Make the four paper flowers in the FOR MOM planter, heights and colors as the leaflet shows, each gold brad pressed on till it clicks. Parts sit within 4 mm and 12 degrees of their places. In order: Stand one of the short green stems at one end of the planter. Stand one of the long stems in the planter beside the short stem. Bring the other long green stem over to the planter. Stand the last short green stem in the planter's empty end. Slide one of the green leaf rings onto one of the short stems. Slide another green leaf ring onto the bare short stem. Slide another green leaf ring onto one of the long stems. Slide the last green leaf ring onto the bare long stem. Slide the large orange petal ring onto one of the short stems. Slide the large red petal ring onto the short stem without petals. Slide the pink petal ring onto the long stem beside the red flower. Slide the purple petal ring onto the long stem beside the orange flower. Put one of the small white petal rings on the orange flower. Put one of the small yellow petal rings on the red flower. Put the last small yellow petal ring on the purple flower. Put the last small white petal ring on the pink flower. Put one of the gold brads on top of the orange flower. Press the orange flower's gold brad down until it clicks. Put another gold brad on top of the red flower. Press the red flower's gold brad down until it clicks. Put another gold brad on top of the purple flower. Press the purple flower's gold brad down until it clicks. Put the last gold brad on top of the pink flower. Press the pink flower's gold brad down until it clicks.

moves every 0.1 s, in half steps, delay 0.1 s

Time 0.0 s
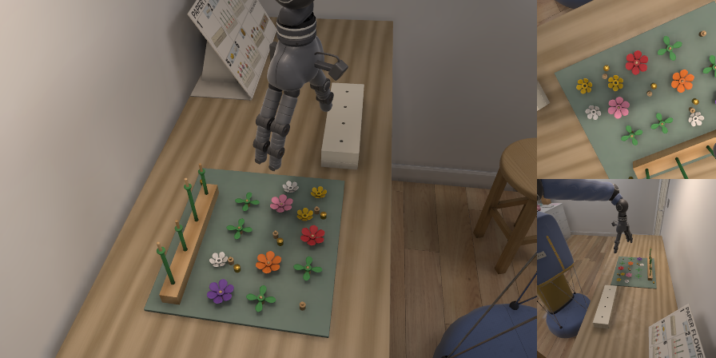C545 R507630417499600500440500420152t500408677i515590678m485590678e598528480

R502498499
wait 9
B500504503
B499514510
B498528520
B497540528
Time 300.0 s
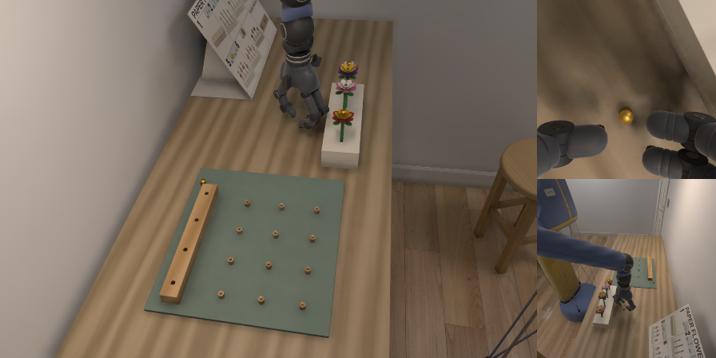C545 R510693504500600500571500430027t500474659i515524660m485524660e597549530

hold
hold
hold
R504510495t500505500i500495500m500495500
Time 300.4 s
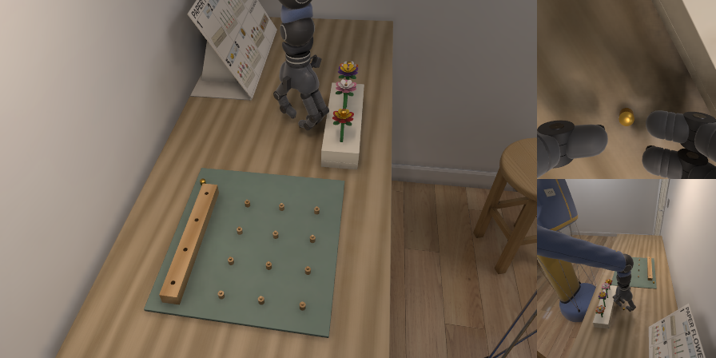C545 R510694504500600500571500430027t500474659i515524660m485524660e597549530

R502522494
R501524496t500505500i500495500m500495500
R501518498t500503500i500495500m500495500
R502510499t500503500i500495500m500495500
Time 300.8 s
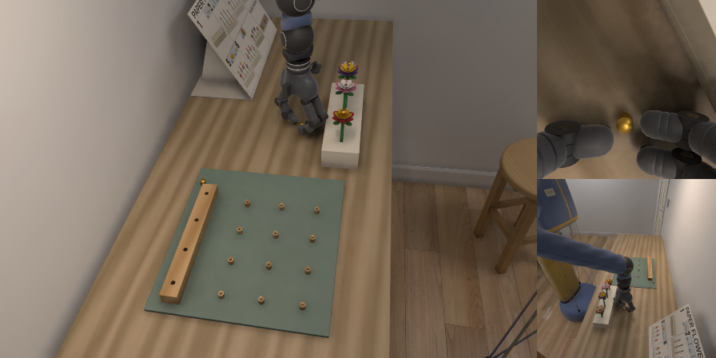C545 R510699504500600500571500430017t500479659i515519660m485519660e596551529

Rt500503500i500495500m500495500
Rt500504500i500495500m500495500
Rt500504500i500495500m500495500
Rt500504500i500495500m500495500
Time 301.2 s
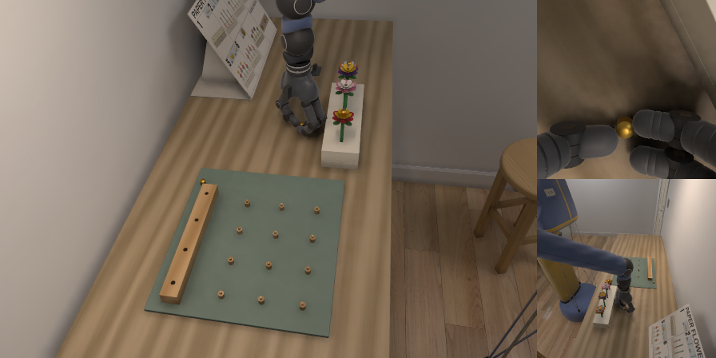C545 R510700504500600500571500430008t500483659i515513660m485513660e596552528

Rt500499500i500500499m500495500
Rt500501498i500498498m500499499
hold
R501490496t500503498i500497499m500500499
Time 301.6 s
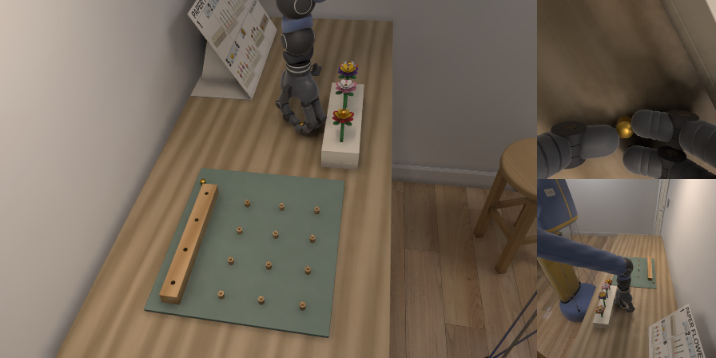C545 R510700504500600500571500430005t500483659i515513660m485508660e596552528

R501480496t500503499
R501472498
R502470499
R501478498
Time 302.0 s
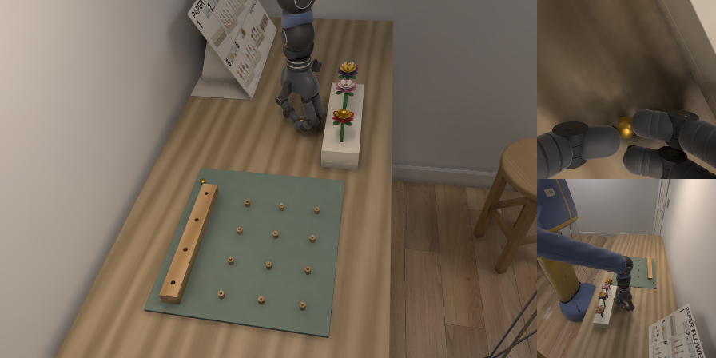C545 R510696504500600500571500430004t500484658i515513660m485509659e597551529

hold
hold
hold
R503474497
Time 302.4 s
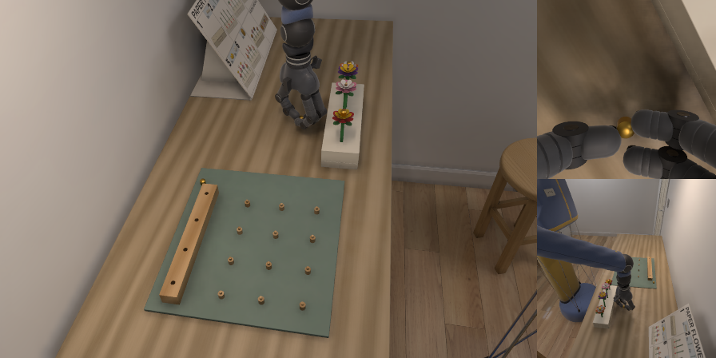C545 R510694504500600500571500430004t500484658i515513660m485509659e597549530

R503448497500496500500
R507424498500486500500e514456510
R511412499500476500500e517448513
R513412498498468499500e517450513
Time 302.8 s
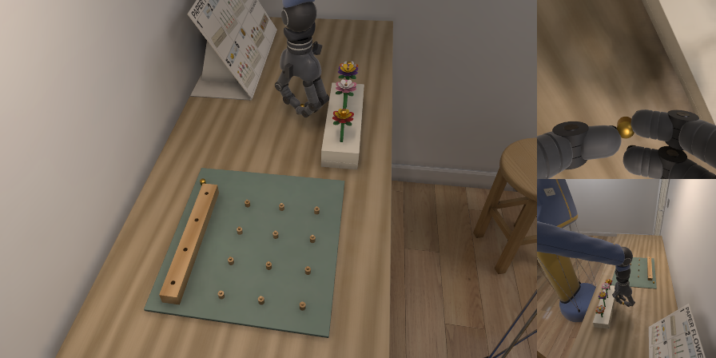C545 R511682504499600500576501435004t500484658i515513660m485509659e600543532

R522422496499466498500e524456511
R526426497498466499500e527454514
R534434498498466499500
R549442498501466498500
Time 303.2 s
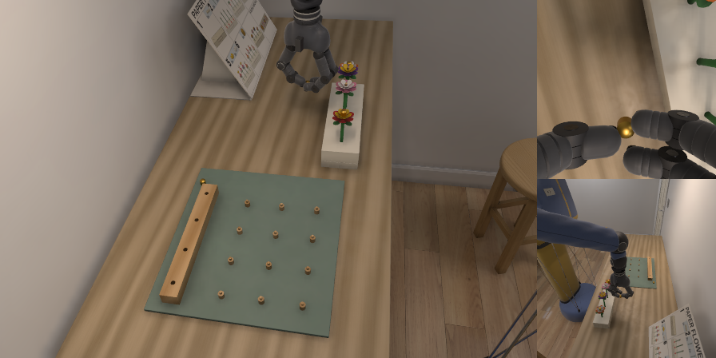C545 R516666503499600499590500457004t500484658i515513660m485509659e606531535

R557440496501466498500
R573450495499470498500
R581458495499478498500
R570474496501488498500
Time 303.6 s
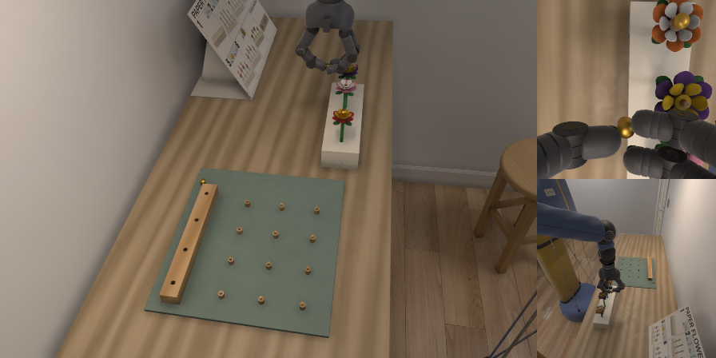C545 R530654503500600499598500480004t500484658i515513660m485509659e619524540

R552492495e539498510
R531502495e523500507
R514504496e510506503
R505504497e502506501
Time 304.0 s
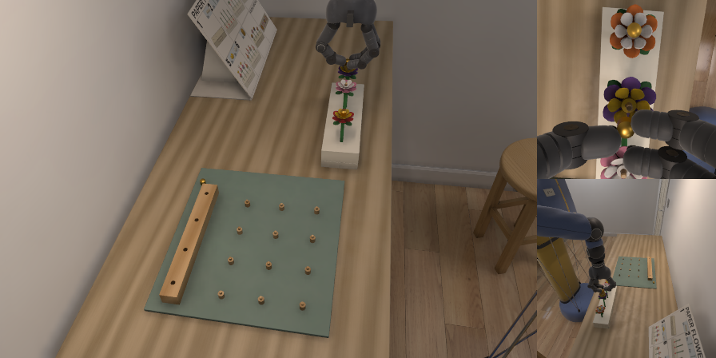C545 R540652503500600500599500483004t500484658i515513660m485509659e629523543

Re502506501
hold
hold
hold
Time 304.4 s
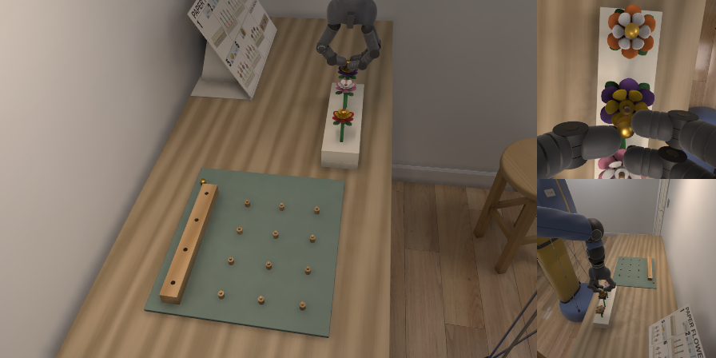C545 R540653503500600499599500483004t500484658i515513660m485509659e629523543

R502498501
R503498505t500501500i500496498
R505500506501500498500
R503502503
